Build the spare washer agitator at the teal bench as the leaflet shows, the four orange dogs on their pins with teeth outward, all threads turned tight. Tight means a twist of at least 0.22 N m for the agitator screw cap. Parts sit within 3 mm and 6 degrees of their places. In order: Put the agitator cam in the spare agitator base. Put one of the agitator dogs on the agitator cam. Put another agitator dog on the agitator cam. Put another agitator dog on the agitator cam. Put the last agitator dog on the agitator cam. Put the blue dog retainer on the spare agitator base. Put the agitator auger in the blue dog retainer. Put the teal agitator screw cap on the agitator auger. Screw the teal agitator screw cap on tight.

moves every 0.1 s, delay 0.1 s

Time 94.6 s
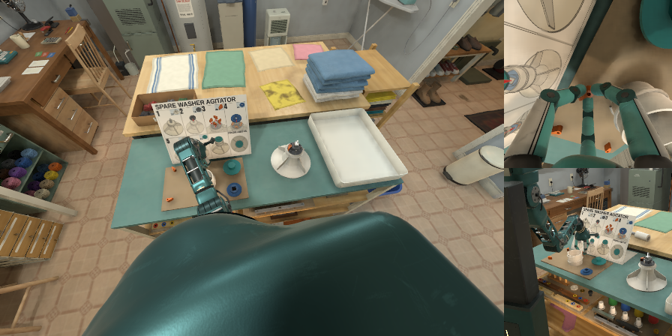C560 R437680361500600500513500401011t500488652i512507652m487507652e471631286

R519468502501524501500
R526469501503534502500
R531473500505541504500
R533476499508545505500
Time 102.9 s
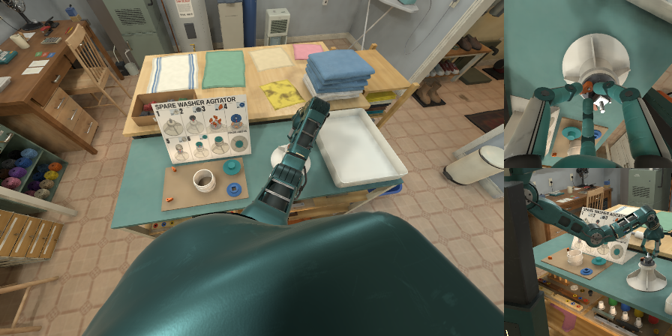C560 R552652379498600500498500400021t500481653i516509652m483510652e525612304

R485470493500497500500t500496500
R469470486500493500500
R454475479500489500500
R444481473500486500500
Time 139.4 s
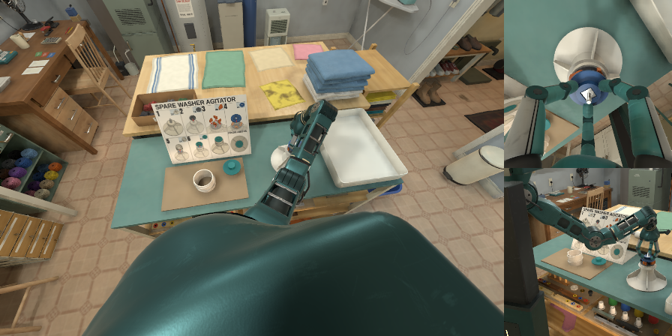C560 R551652373500600500536499407039t500473652i524514652m475514652e527614301

Rt500496500i503502500m497502500
Rt500496500
Ri502501500
Rt500498500i502501500m499501500
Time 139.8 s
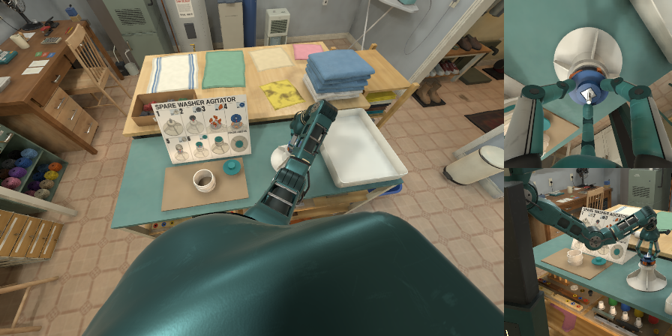C560 R551652373500600500536499407047t500468652i527516652m472516652e527614301

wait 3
R499495500
R499489500t500496500i503502500m497502500
R497482499t500491500i508504500m492505500
R492479497500499500500t500486500i512507500m487507500
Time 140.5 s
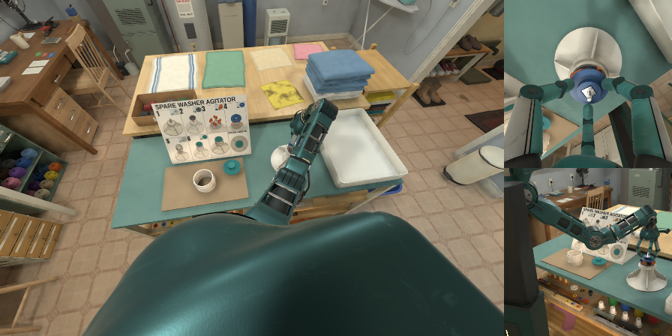C560 R551650373500600500536499407050t500467652i529517652m471517652e527613302

R480481493500496500500t500483500i515509500m485509500
R466485487500493500500t500482500i516509500m484509500
R454490479500490499500t500485500i514508500m486508500
R447494473501487499500
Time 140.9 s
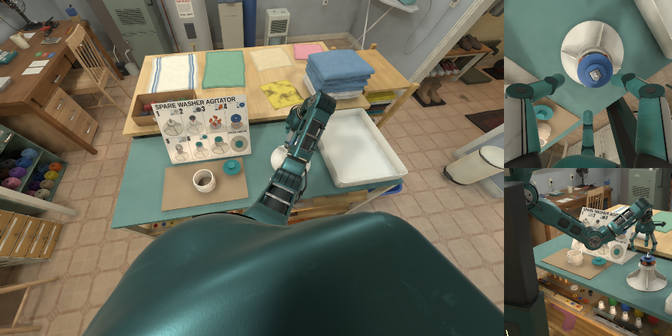C560 R543643370501600500541500409086t500448652i544526653m456525652e523616301

R444498468502485500500
R445500464502484500500
R447501461504484500500
R448503460505483499500
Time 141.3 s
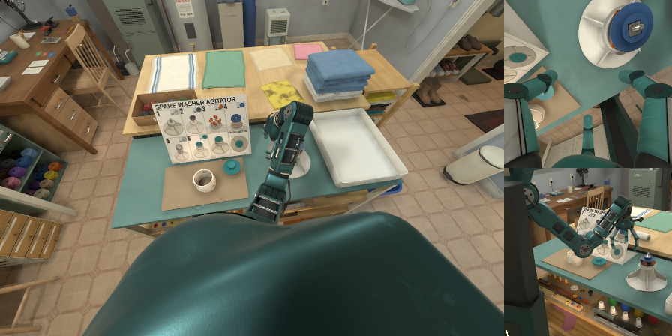C560 R519641355502600505561502421105t500439652i553531653m447530652e510629291

R447505461507480499500
R445507466507478499500
R443508477505476500500
R441510489501475500500
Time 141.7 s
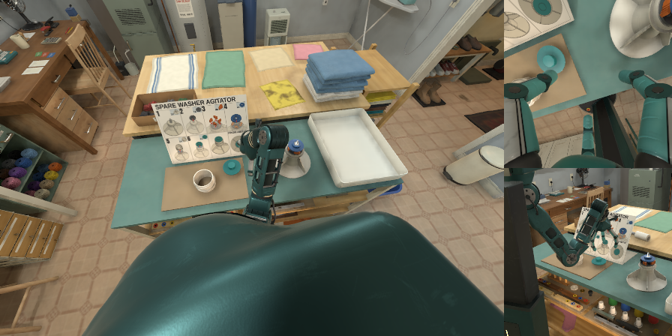C560 R500643342502599515578508438105t500439652i553531653m447531652e503637281

R439512501497476500500
R438514508493478499500
R437515508491480499500
R438516504491482499500
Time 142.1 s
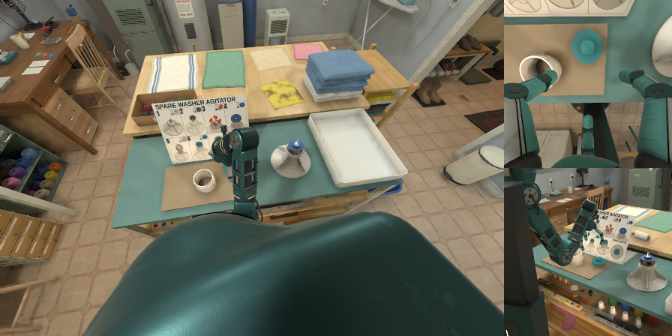C560 R471648341499599510596504471105t500439652i553531653m447531652e490636283

R444518498493485499500
R452519494496488499500
R464521493497491500500
R476521494499495500500
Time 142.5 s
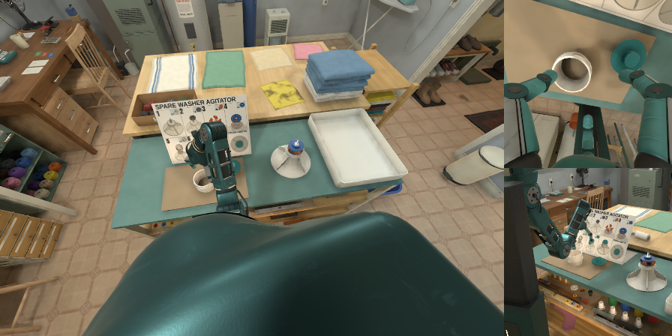C560 R452655340500600501599500489105t500439652i553531653m447531652e483634284

R488518497500498500500
R496513498
R500507500500500501500
hold
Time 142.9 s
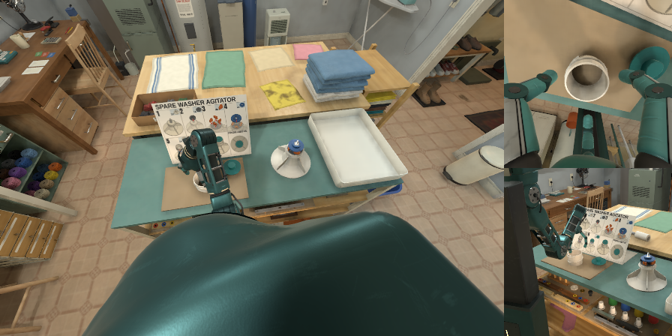C560 R445662338501600500600499494105t500439652i553531653m447531652e481635282

hold
hold
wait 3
R499505499
R498511499
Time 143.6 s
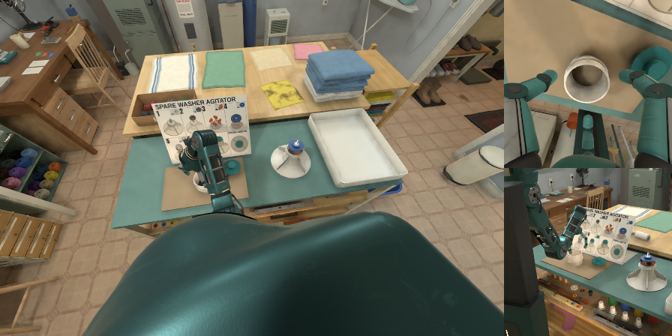C560 R445663338500600500600500494105t500439652i553531653m447531652e481636282

R498515499
R499515500
R500513500
R500510500
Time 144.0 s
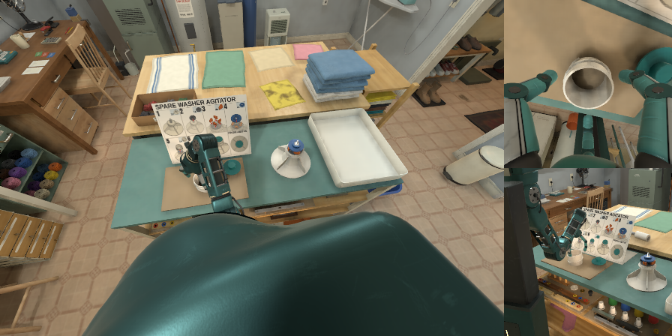C560 R444668338500600500600500494105t500439652i553531653m447531652e482637280

R500506500
R500503500
hold
Rt500506500i498499500m503498500
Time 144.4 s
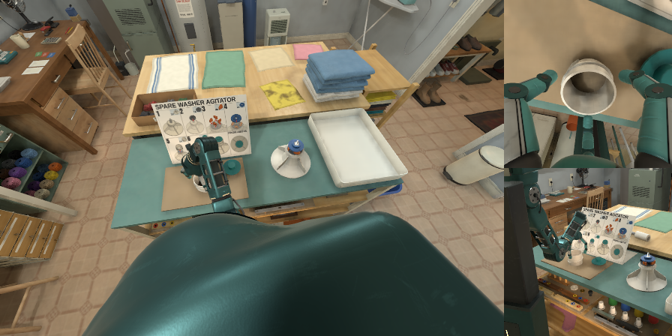C560 R444671338500600500600500494105t500439652i553531653m447531652e482637279

Rt500511500i493496500m508496500
Rt500513500i490494500m511494500
Ri490494500m511494500
Rt500499500i490494500m499501500
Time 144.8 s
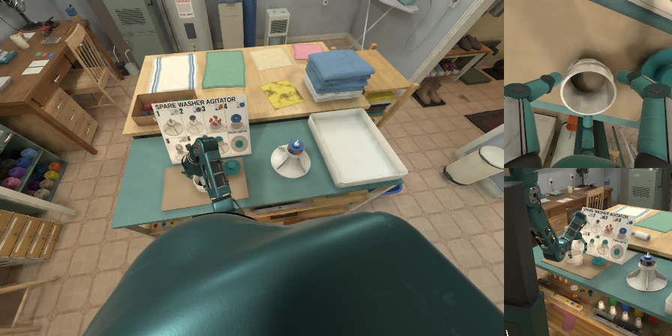C560 R444671338500600500600500494091t500448652i548528653m453527652e482637279

Rt500503500i495497500m506497500
Rt500509499i489494499m513493499
Rt500515498i486492497m520488497
Ri485491497
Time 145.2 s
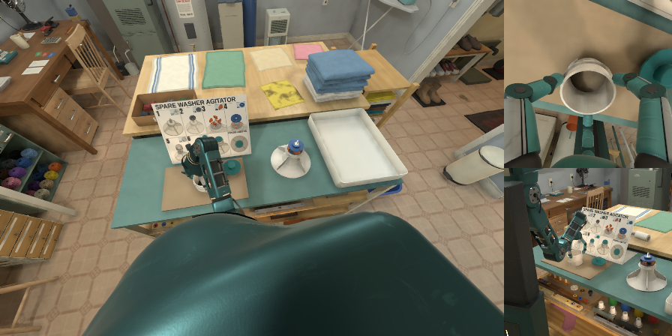C560 R444671338500600500600500494086t500450652i544525653m454526652e482637279

Rm518489497
Rm517489497
Rm517489497
Rm517489497
R500499500m516489497
R500494500m516489497
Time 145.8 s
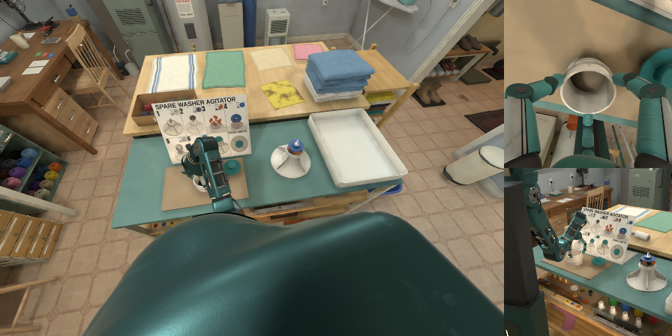C560 R444671338500600500600500494084t500451652i543525653m456526652e482637279

R501487501m516489497
R506475502501500501500m516489497
R515465504502502501500m516489497
R529458506506504502500m516489497
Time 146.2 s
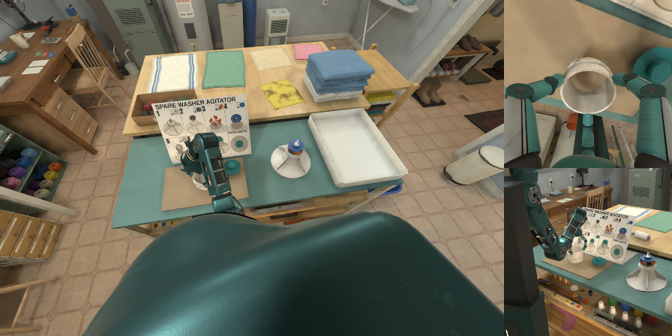C560 R446664338499600501600501494084t500451652i543525653m456526652e482636280

R542457506509506503500i486491497m516488497
R553461501513507504500i486491497m516488497
R559466497516509504500i486491497m516488497
R561471492518510503500i486491497m516488497
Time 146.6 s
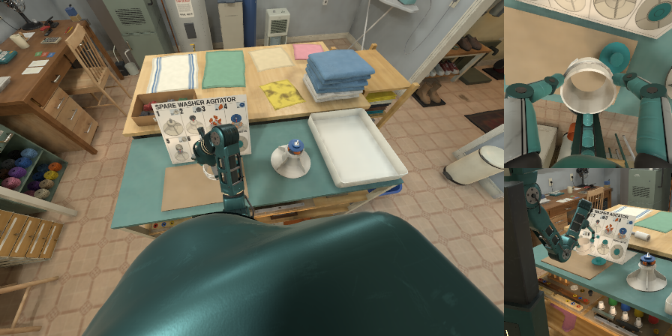C560 R464647340495599516599507485084t500451652i543525652m456526652e488636281

R561473491518511502500i486491497m516488497
R561476495515513500500i486491498m515488497
R561478505511514498500i486490498m515488497
R559482519506513497500i486490498m515488497
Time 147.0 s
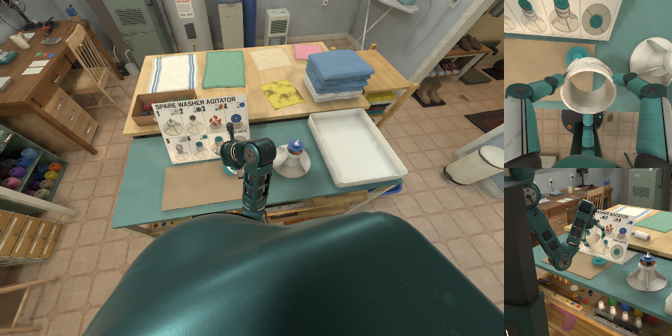C560 R489636339497592540595515471084t500451652i543525652m456526652e499640274

R557485531502512497500i486490498m515487497
R556488539497511498500i486490498m515487497
R555489542494511499500i486490498m515487497
R555491541490510500500i486490498m515487497
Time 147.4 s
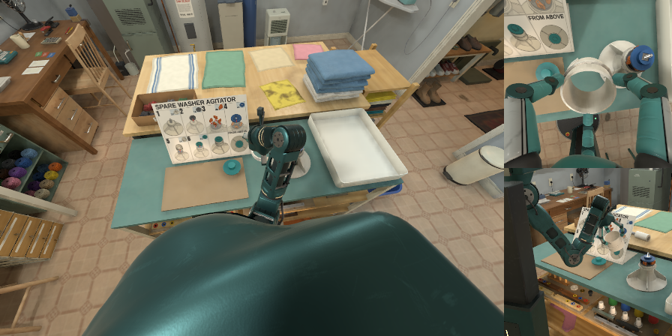C560 R516629354507592539588512454084t500451652i544525652m456526652e512631287

R555494538487509502500i486490498m515487497
R552496533485507503500i486490498m515487497
R549499528484506504500i486490498m515487497
R544502523484506505500i486490498m515487497
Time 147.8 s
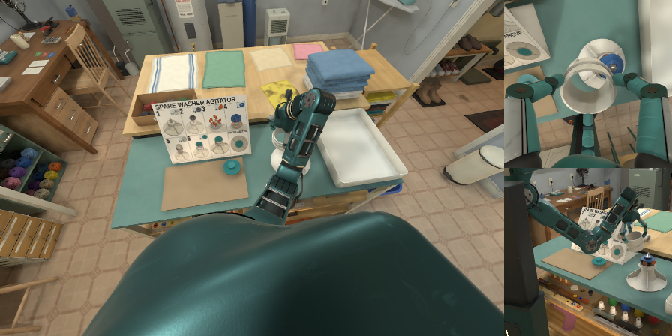C560 R535628366507598520583506444084t500451652i544525652m456526652e522619299

R539506519485505505500i486490498m515487497
R530511513488503504500i486490498m515486497
R520516507493502502500i486490498m515486497
R510517503497501501500i486490498m514486497
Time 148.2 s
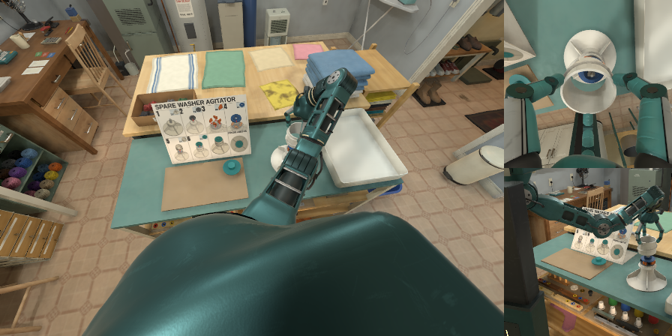C560 R550632372500600499579499439084t500451652i544525652m456525652e533599309

R503515501i486490498m514486497
R500510501i486490498m514486497
R499505500i487490498m514486497
Ri487490498m514486497
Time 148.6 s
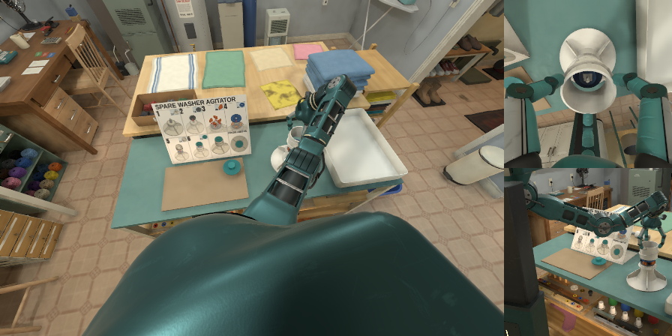C560 R552636373500600498579499439084t500451652i544525652m456525652e533599309

Ri487490498m514486497
Ri487490498m514486497
Ri487490498m514486497
Ri487490498m514486497
Ri487490498m514486497
Ri487490498m514486497
Rt500513498i487490498m514486497
Ri487490498m514486497
Ri487490498m514486497
R499500501499500500500i487490498m514485497
R499501501i488490498m514485497
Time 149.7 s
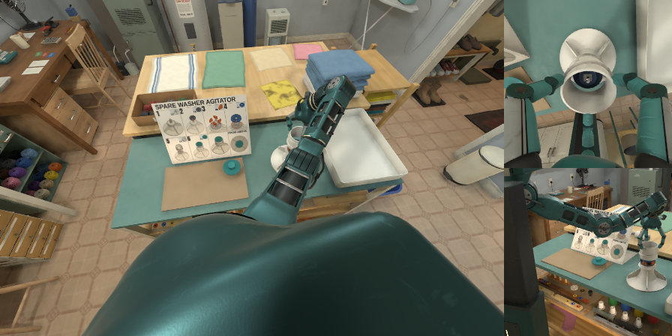C560 R551637373500600499579499439084t500451652i544525652m456525652e533599309

Ri488490498m514485497
R499502500t500514498i488490498m514485497
R500504499i488490498m514485497
R500506499i488490498m514485497
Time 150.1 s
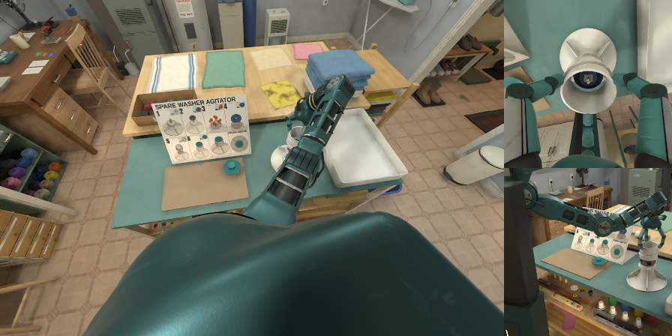C560 R551637373500600498579499439084t500451652i544525652m456525652e533599309

R500506500i488490498m514485497
R500505500i488490498m514485497
R500505500i488490498m514485497
R500506500i488490498m514485497
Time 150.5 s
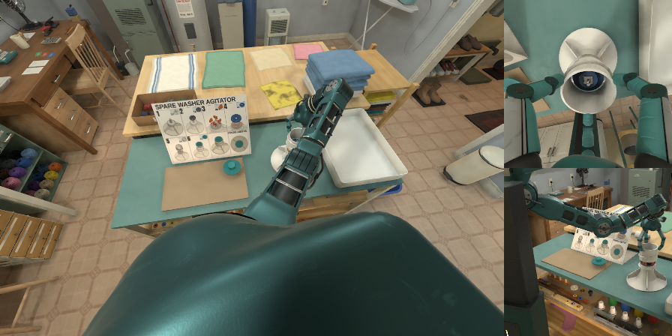C560 R551640373500600498579499439084t500451652i544525652m456525652e533600309

R500506500i488490498m514485497
R501505500500500501500i488490498m514485497
R502504500i488490498m514485497
R502504501i488490498m514485497
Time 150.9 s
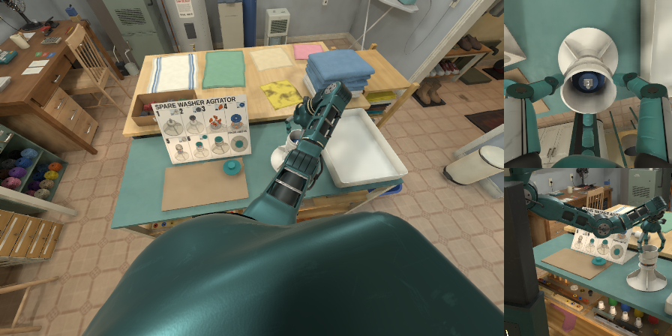C560 R551642373499600498579499439084t500451652i544525652m456525652e533600308

R500505500i489490498m514485497
R499504499i489490498m514485497
R497504499i489490498m514485497
R498504499i489490498m514485497
